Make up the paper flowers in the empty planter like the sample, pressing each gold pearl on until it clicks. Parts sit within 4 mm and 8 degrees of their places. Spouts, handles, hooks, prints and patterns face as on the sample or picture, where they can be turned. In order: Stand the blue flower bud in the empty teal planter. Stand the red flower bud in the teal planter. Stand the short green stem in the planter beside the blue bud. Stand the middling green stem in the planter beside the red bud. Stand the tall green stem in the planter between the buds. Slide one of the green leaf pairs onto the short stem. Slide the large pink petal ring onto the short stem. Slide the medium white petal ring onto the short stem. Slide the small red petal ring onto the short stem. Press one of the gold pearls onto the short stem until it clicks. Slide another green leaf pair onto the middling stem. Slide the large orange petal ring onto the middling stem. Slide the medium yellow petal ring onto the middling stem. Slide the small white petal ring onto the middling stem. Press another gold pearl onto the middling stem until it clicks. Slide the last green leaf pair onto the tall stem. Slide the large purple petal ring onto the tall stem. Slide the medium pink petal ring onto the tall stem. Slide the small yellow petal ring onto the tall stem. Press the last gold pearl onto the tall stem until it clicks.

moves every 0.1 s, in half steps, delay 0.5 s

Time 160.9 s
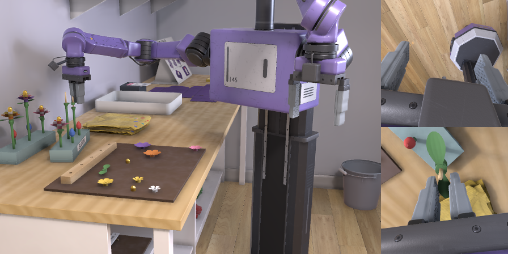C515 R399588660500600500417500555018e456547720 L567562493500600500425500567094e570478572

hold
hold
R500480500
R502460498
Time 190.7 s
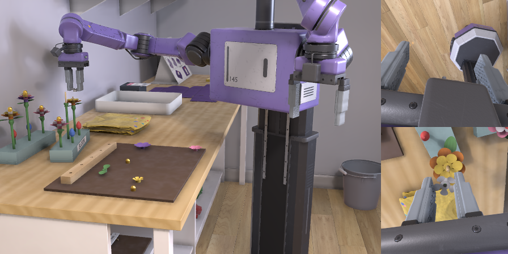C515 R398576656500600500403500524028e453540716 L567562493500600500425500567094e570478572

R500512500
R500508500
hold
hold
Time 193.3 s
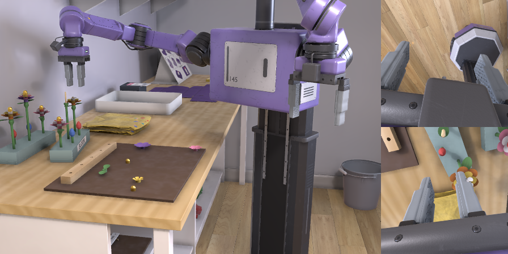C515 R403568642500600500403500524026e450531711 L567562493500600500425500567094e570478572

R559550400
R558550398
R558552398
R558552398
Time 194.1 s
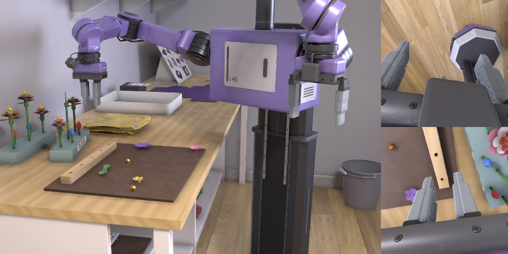C515 R424579605500600501403500524026e443520688 L567562493500600500425500567094e570478572

R558550398
R559552400
R559552400
R557550400
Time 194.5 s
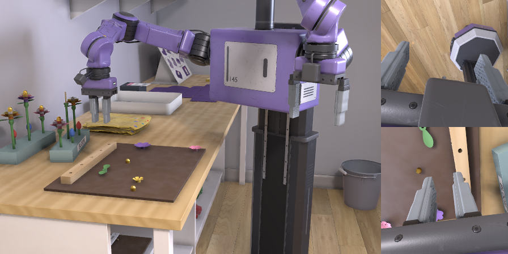C515 R434588587500600501403500524026e441520671 L567562493500600500425500567094e570478572

R556550398
R556550398
R555550400
R551546407
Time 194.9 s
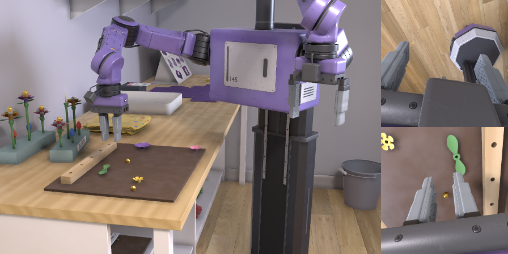C515 R446598567500600501403500524026e444525648 L567562493500600500425500567094e570478572

R543538423
R531526445
R515514470
hold
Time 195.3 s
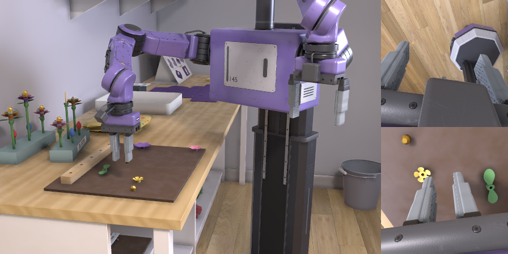C515 R455606551500600501403500524026e450530634 L567562493500600500425500567094e570478572

hold
hold
hold
R500516498
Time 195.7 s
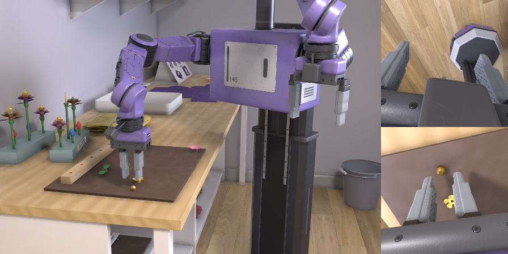C515 R462612538500600501403500524026e461537620 L567562493500600500425500567094e570478572

R500532498
R500540498
R500534498
R500520500
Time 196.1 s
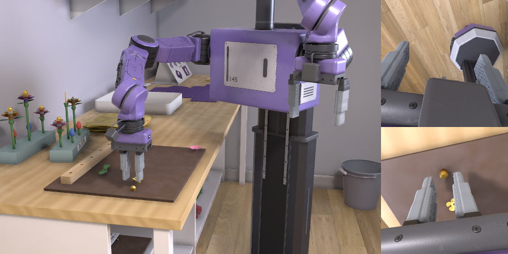C515 R462612537500600500403500524026e462537619 L567562493500600500425500567094e570478572

hold
hold
hold
R500500500500500500481
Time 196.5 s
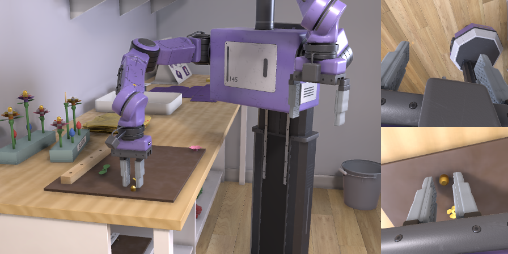C515 R462618537500600500403500524026e463541618 L567562493500600500425500567094e570478572

hold
hold
R500500500
hold
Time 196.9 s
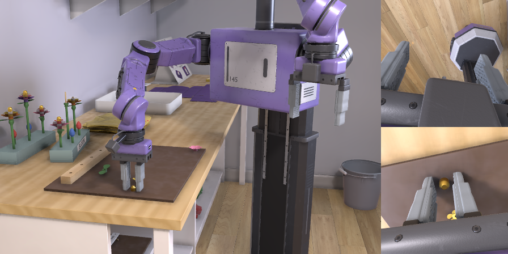C515 R462619537500600500403500524026e463541618 L567562493500600500425500567094e570478572

hold
R498482502
R497462506
R484442526
R473434551
R455440579
R445452600
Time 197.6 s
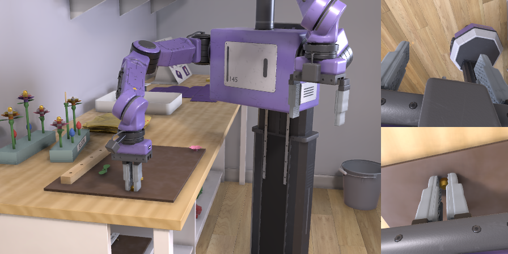C515 R462619537500600500403500524012e463541618 L567562493500600500425500567094e570478572

R440462610
R439464615
R439464615
R439466615
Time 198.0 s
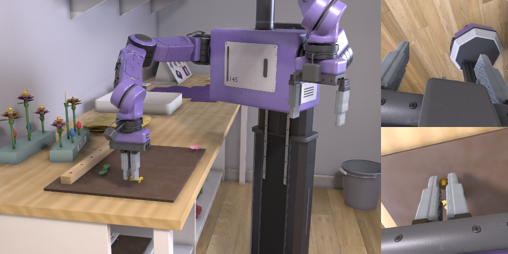C515 R460611541500600500403500524012e459535622 L567562493500600500425500567094e570478572

R439466613e469486616
R437466613
R437466615
R437464615
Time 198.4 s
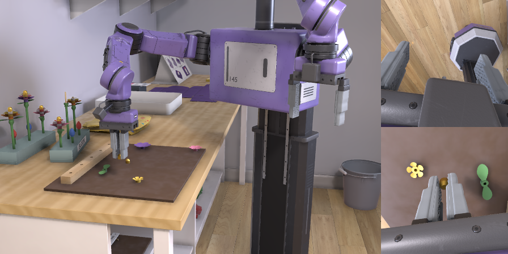C515 R450603559500600499403500524012e447528641 L567562493500600500425500567094e570478572

R439464615
R439464613
R437466613
R437466613
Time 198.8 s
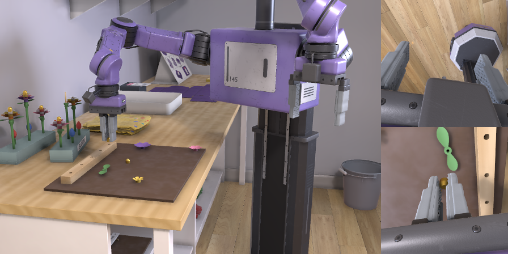C515 R439597579500600499403500524012e441525661 L567562493500600500425500567094e570478572

R437466615
R437466615
R437466615
R437464613
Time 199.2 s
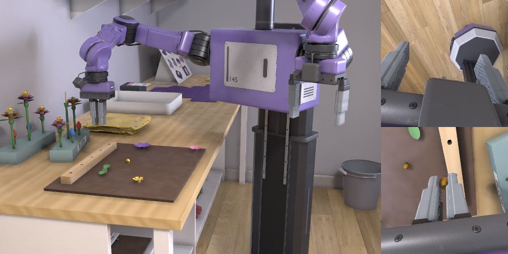C515 R428590599500600499403500524012e441524682 L567562493500600500425500567094e570478572

R437464613
R439466613
R439474615
R440480608
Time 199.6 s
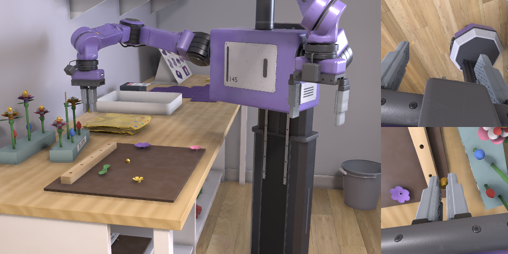C515 R416583622500600499403500524012e446528703 L567562493500600500425500567094e570478572

R451490591
R464496566
R480498538
hold
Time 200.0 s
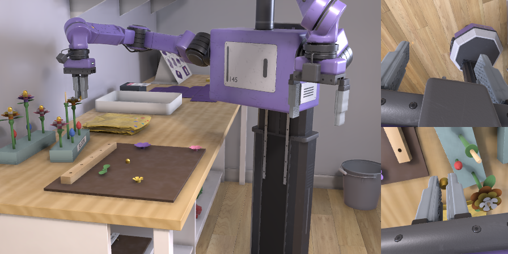C515 R405577641500600499403500524012e450535713 L567562493500600500425500567094e570478572

hold
hold
hold
R497508494
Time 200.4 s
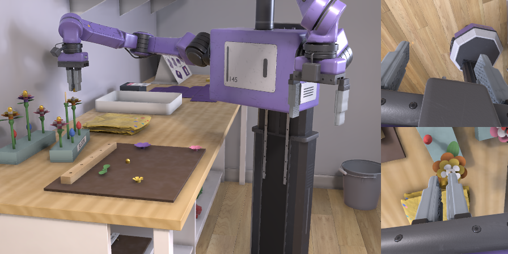C515 R398575656500600499403500524012e453540716 L567562493500600500425500567094e570478572

R497516486
R496520484
R496518484
R497516490
R498512496
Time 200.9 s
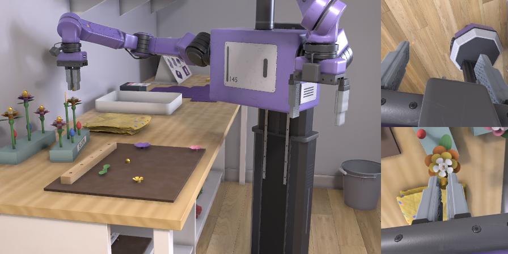C515 R397575658500600500403500524012e453540716 L567562493500600500425500567094e570478572

R500510500
R500508500
R500506500
hold
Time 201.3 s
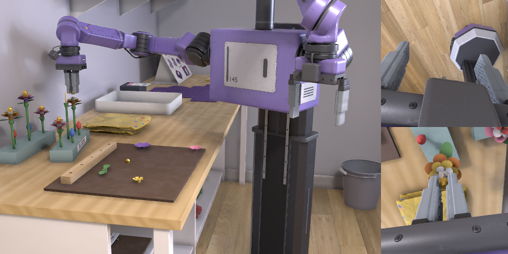C515 R396578655500600500403500524012e452539715 L567562493500600500425500567094e570478572

hold
hold
R502506500
R502514500
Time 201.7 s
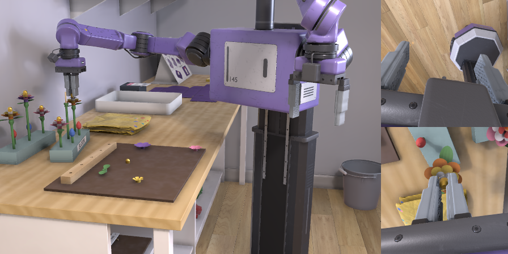C515 R396580655500600500403500524012e452539715 L567562493500600500425500567094e570478572

R500518500
R500520502
R498520502500500500500
hold
hold
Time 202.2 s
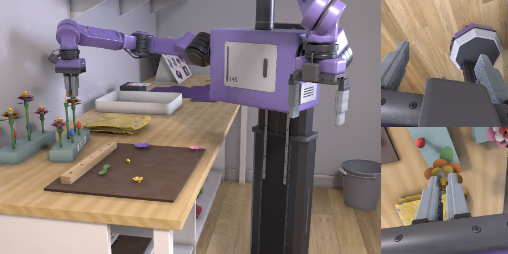C515 R396580655500600500403500524012e452539715 L567562493500600500425500567094e570478572

hold
R496506502
R496496502
hold
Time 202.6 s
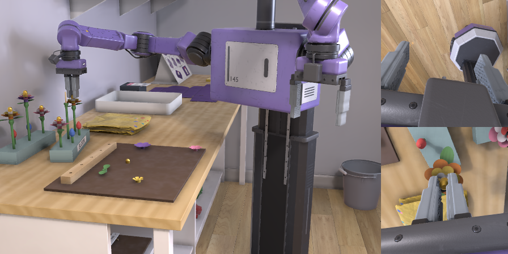C515 R396581654499600500403499524012e452540716 L568562493500600500425500567094e570478572

R498500502
hold
R502500500500500500512
hold
hold
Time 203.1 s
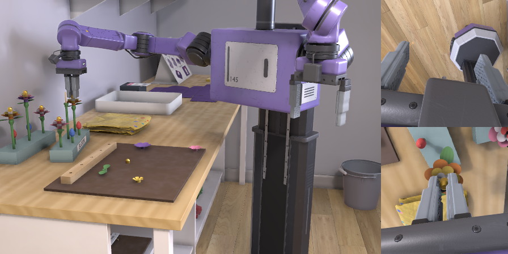C515 R396581655500600500403500524012e452540715 L568562493500600500425500567094e570478572

hold
hold
hold
hold
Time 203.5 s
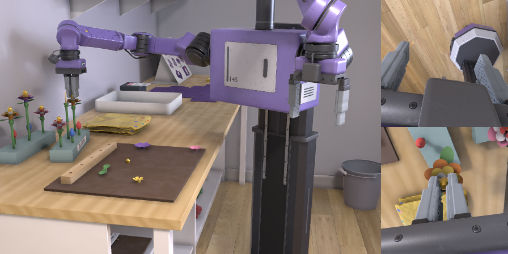C515 R396580655500600500403500524023e452540716 L567562493500600500425500567094e570478572

hold
R502482500
R504464496
R514442477
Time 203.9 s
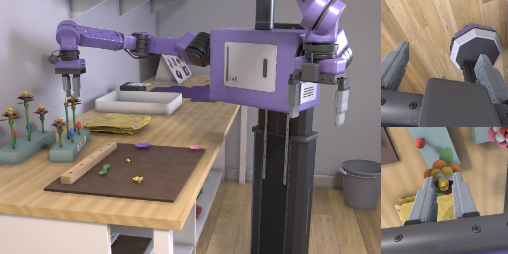C515 R396581655500600500403500524024e452539715 L567562493500600500425500567094e570478572

R526436453500498500500
R543442425500496500500
R553460404500494500507
R560484394500492500500
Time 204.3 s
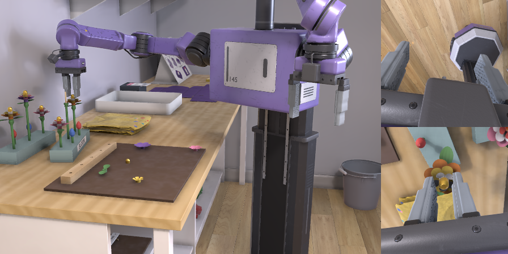C515 R396579655500600500403500524024e452539715 L567562493500600500425500567094e570478572

R560506392500492500500e479466450
R558536396500494500500
R555560402498494500500
R551574407498494500500
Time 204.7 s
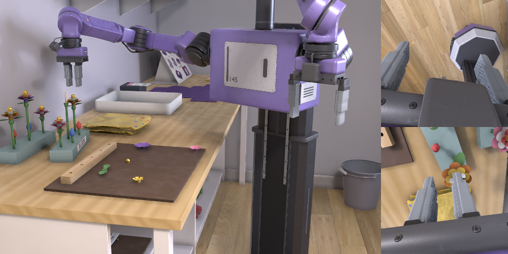C515 R401569646500600500403500522026e450534712 L567562493500600500425500567094e570478572

R549578409498494500500
R549580409498494498500
R551580409498494498500
R551580409498494500500
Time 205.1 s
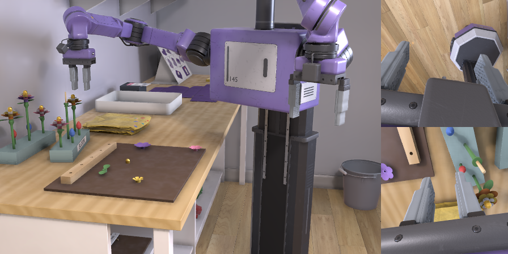C515 R412572625499600501402499518031e445526701 L567562493500600500425500567094e570478572

R549580409498494500500
R549580409498494500500
R549580409498494500500
R550578411498494500500
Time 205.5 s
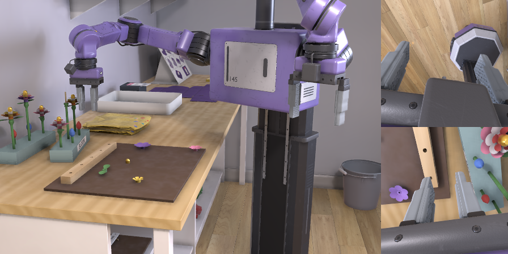C515 R420584610500600501401500514031e443525692 L567562493500600500425500567094e570478572

R546574417
R538560432496496500500
R527544451
R513524473498498500500
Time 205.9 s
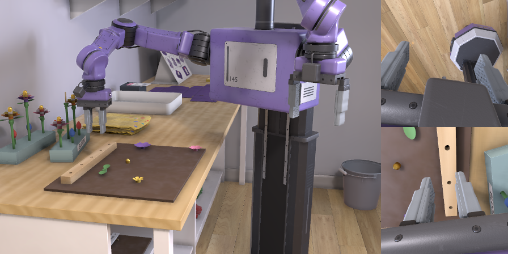C515 R430600592500600501401500510031e439527673 L567562493500600500425500567094e570478572

hold
hold
hold
R500516498
